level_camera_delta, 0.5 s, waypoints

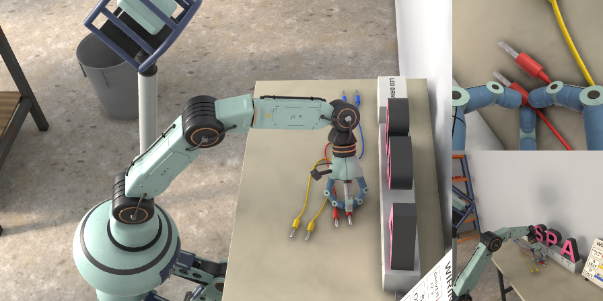R 130 1361 1015, -1 85 -53, 2 53 85, 10, tips 0 -16 130, 11 3 131, -10 6 132. Base. Camera 2227, -10 73 68, 99 14 0

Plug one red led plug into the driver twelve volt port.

R501480499501500501490t500504500i493499497m507496496 B500500500
